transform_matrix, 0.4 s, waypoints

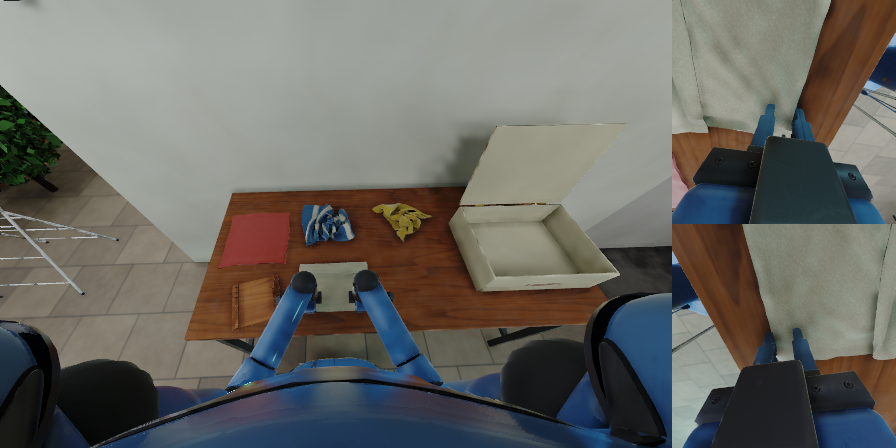R 357 -102 16, 0 0 -100, 100 0 0, 26. L 360 80 16, 0 0 -100, -100 0 0, 27. Base. Camera 104 -3 874, 60 -2 -80, -4 -100 0
right matrix: -0.001 1.000 0.000 0.357 1.000 0.001 0.003 -0.102 0.003 0.000 -1.000 0.016; gripper: 0.026
left matrix: 0.000 -1.000 0.001 0.360 -1.000 0.000 -0.003 0.080 0.003 -0.001 -1.000 0.016; gripper: 0.027
base: 0.000 0.000 0.000

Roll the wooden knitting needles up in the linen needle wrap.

right matrix: -0.001 1.000 0.002 0.357 1.000 0.001 0.004 -0.102 0.004 0.002 -1.000 0.011
left matrix: 0.001 -1.000 0.001 0.360 -1.000 -0.001 -0.003 0.080 0.003 -0.001 -1.000 0.012; gripper: 0.026
